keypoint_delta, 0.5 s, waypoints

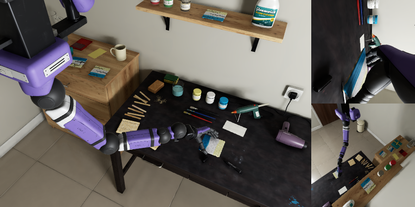R 299 1054 804, 66 66 -34, 46 0 89, 93, tips 15 -18 118, 21 108 117, 4 97 123, -12 97 119, -28 96 101. Base. Camera 1143, 1 69 72, 100 -1 0

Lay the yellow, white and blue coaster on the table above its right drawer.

R501500499501500504497500496t499502500i501499500m500494500l500500500 B497352499
